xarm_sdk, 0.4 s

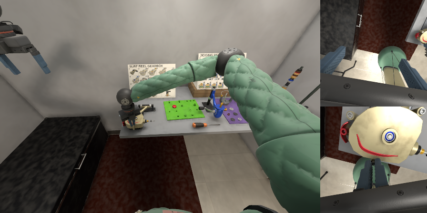R 585 138 886, 0 0 -100, 48 -87 0, 7. L 603 499 1233, 0 0 -100, 0 -100 0, 110. Base. Head -4 41. Camera 128 -2 1422, 75 -5 -66, -7 -100 0
right.set_servo_cartesian([584.9, 138.5, 886.1, 180.0, 0.1, 29.0])
right.set_gripper_position(57)
left.set_servo_cartesian([602.6, 498.9, 1232.8, 180.0, 0.0, 0.0])
left.set_gripper_position(850)
base.move(0.0, 0.0, 0.0)
head.move(-4.0, 41.5)

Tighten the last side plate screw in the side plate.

right.set_servo_cartesian([584.9, 138.4, 886.5, 180.0, 0.0, -22.7])
right.set_gripper_position(0)
left.set_servo_cartesian([602.9, 498.7, 1232.7, 180.0, 0.0, 0.0])
